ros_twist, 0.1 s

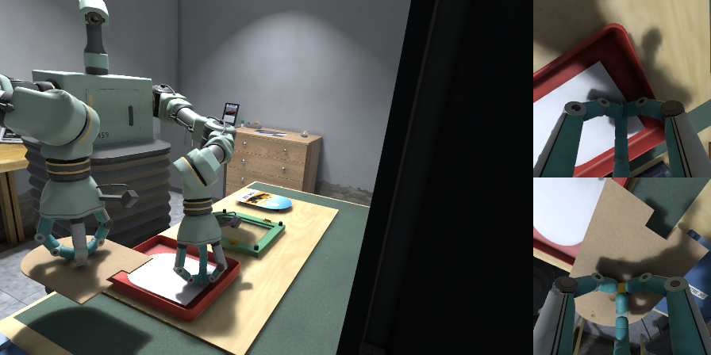R 474 -316 123, 0 0 -100, 14 -99 -1, 12, tips 0 -15 132, 12 7 132, -12 6 132. L 591 -132 23, 20 -10 -97, 97 15 18, 0, tips 0 10 133, 6 -4 132, -5 -4 132. Base. Camera 984 -553 443, -50 82 -30, 84 54 8

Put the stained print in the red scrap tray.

right_twist: {linear: {x: 0.000, y: 0.000, z: 0.000}, angular: {x: 0.00, y: 0.00, z: 0.00}}
right_gripper: {position: 0.000}
right_thumb: {thumb_x: 0.000, thumb_y: 0.000, thumb_z: 0.000}
right_index: {index_x: 0.000, index_y: 0.000, index_z: 0.000}
right_middle: {middle_x: 0.000, middle_y: 0.000, middle_z: 0.000}
left_twist: {linear: {x: 0.000, y: 0.000, z: 0.004}, angular: {x: 0.00, y: 0.00, z: 0.00}}
left_gripper: {position: 0.000}
left_thumb: {thumb_x: 0.000, thumb_y: 0.068, thumb_z: 0.042}
left_index: {index_x: 0.080, index_y: -0.046, index_z: 0.061}
left_middle: {middle_x: -0.084, middle_y: -0.050, middle_z: 0.062}
cmd_vel: {linear: {x: 0.000, y: 0.000}, angular: {z: 0.00}}
